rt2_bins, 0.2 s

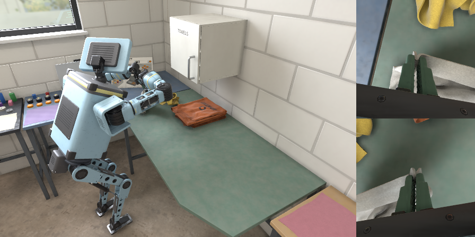R 532 -9 145, 31 -11 -94, -41 -91 -2, 4. L 584 199 146, 35 -7 -94, -20 -98 0, 6. Base. Camera -429 -1307 950, 58 63 -52, 73 -68 -1

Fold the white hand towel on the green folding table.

0 121 118 145 125 121 144 255 114 120 145 128 122 131 238 128 128 128
